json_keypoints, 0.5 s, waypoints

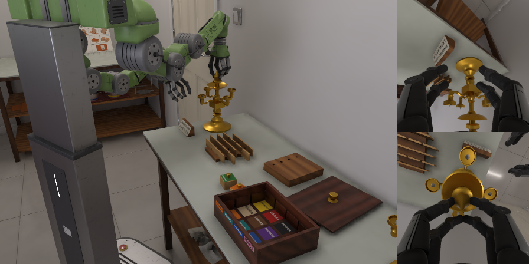R 693 -88 1053, 0 0 -100, 19 98 0, 24, tips 18 -20 146, 18 19 146, -18 6 141, -18 -6 141. L 614 88 937, 8 -55 -83, 99 13 1, 58, tips 18 37 147, 18 -37 147, -18 -37 147, -18 37 147. Base. Camera -650 -1004 1495, 71 56 -42, 61 -79 -2
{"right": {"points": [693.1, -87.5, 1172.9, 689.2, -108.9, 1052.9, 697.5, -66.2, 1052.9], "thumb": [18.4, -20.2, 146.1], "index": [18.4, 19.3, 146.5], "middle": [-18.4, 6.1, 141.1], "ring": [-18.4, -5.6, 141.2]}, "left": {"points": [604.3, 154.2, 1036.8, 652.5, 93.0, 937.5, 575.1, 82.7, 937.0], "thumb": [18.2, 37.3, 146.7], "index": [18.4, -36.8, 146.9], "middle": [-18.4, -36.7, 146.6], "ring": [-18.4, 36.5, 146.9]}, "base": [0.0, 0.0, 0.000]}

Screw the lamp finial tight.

{"right": {"points": [677.5, -100.9, 1173.1, 664.2, -103.7, 1053.0, 692.2, -97.6, 1053.2], "thumb": [18.9, -3.7, 139.8], "index": [18.4, -3.5, 137.2], "middle": [-18.4, -1.6, 137.6], "ring": [-18.4, 2.1, 137.6]}, "left": {"points": [603.9, 154.0, 1036.8, 652.3, 92.9, 937.5, 574.8, 82.5, 936.9], "index": [18.4, -36.6, 146.9], "middle": [-18.4, -36.5, 146.8], "ring": [-18.4, 36.9, 147.0]}, "base": [-0.1, 0.0, 0.000]}
